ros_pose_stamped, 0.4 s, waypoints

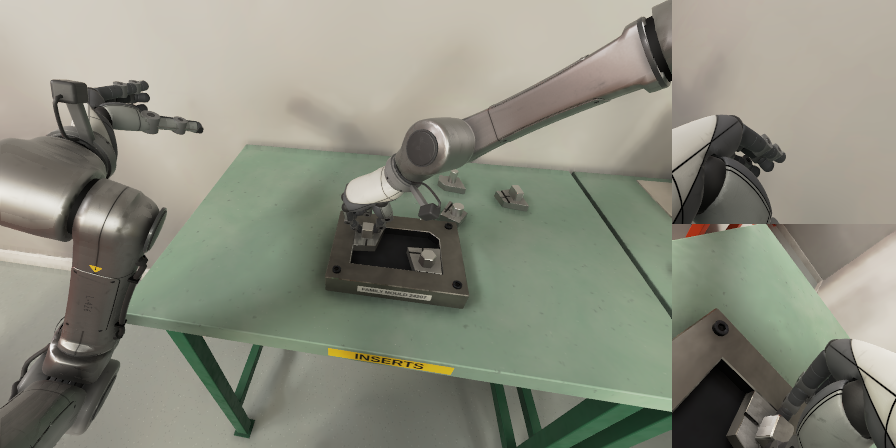R 603 -53 59, 25 -13 -96, 17 98 -9, 9, tips 16 32 134, 17 66 136, 7 49 68, -11 47 60. L 601 264 301, 83 -50 -23, -54 -83 -16, 104, tips 9 10 133, 25 -112 135, 7 -113 135, -11 -113 131. Base. Camera 139 2 488, 74 1 -67, 2 -100 0
right_pose: {position: {x: 0.6034, y: -0.0526, z: 0.0588}, orientation: {x: 0.078, y: 0.987, z: -0.054, w: 0.133}}
right_gripper: {position: 0.0091}
right_thumb: {thumb_x: 0.0155, thumb_y: 0.0321, thumb_z: 0.1338}
right_index: {index_x: 0.0173, index_y: 0.0659, index_z: 0.1356}
right_middle: {middle_x: 0.0074, middle_y: 0.0487, middle_z: 0.0678}
right_ring: {ring_x: -0.0106, ring_y: 0.0471, ring_z: 0.0601}
left_pose: {position: {x: 0.6015, y: 0.2640, z: 0.3014}, orientation: {x: 0.737, y: -0.272, z: 0.608, w: 0.114}}
left_gripper: {position: 0.1037}
left_thumb: {thumb_x: 0.0088, thumb_y: 0.0099, thumb_z: 0.1331}
left_index: {index_x: 0.0249, index_y: -0.1125, index_z: 0.1348}
left_middle: {middle_x: 0.0065, middle_y: -0.1125, middle_z: 0.1353}
left_ring: {ring_x: -0.0113, ring_y: -0.1132, ring_z: 0.1313}
base: {forward: 0.0000, left: 0.0000, turn_left: 0.000}

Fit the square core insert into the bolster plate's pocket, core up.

right_pose: {position: {x: 0.6089, y: -0.0575, z: 0.0720}, orientation: {x: 0.077, y: 0.987, z: -0.056, w: 0.133}}
right_gripper: {position: 0.0118}
right_thumb: {thumb_x: 0.0152, thumb_y: 0.0301, thumb_z: 0.1333}
right_index: {index_x: 0.0168, index_y: 0.0677, index_z: 0.1349}
right_middle: {middle_x: 0.0074, middle_y: 0.0487, middle_z: 0.0677}
right_ring: {ring_x: -0.0106, ring_y: 0.0472, ring_z: 0.0601}
left_pose: {position: {x: 0.6018, y: 0.2641, z: 0.3012}, orientation: {x: 0.737, y: -0.272, z: 0.609, w: 0.114}}
base: {forward: -0.0001, left: -0.0001, turn_left: 0.000}
